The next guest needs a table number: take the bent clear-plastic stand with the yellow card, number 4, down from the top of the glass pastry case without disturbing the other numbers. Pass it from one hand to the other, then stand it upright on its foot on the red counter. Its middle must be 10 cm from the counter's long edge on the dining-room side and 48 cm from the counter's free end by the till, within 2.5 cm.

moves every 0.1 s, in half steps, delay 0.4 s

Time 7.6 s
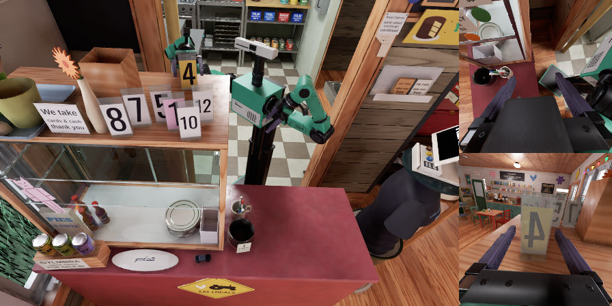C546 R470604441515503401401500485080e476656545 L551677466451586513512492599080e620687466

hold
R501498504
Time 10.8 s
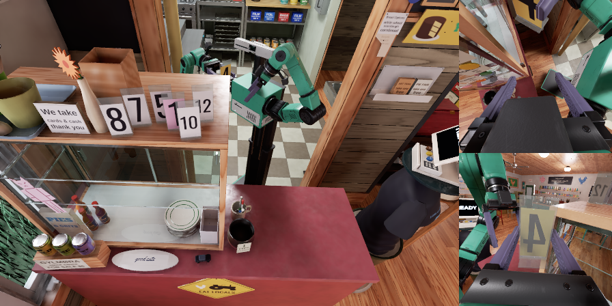C546 R508635486563502422422500437058e453699563 L528649483452586517531499595080e600657465

R542576501501476502500 L490508513502518506500
R533556502501482502500 L485524517501512504500
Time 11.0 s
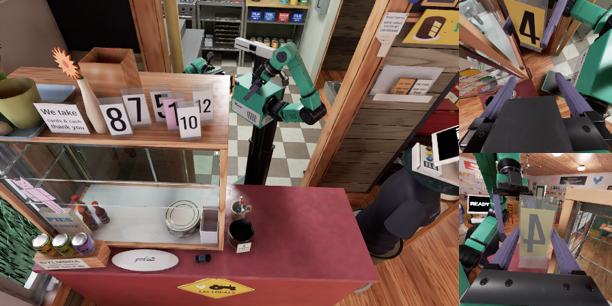C546 R514646487571502430430500429058e455708562 L528648484452585521539499592080e600657464

R521536501500490500500 L478538521
R511518504500494500500 L474542521500502500500
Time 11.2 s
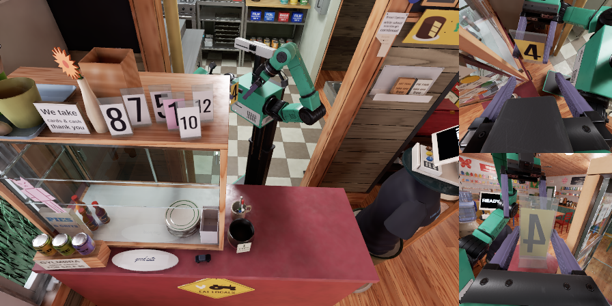C546 R519656487578502438438500422058e459716561 L527647485452584525546500589080e599657464

L477538519
L484528515
